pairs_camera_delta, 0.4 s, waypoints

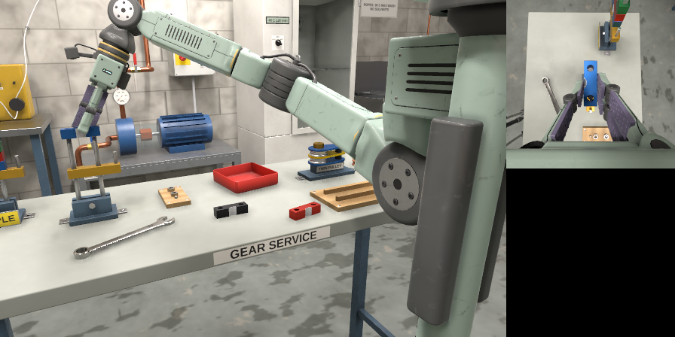R -360 -97 773, -41 91 7, -40 -25 88, 21. Base. Camera 336, -2 -96 -29

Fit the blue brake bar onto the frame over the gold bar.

position x=+1 y=+45 z=+14 grip=-21
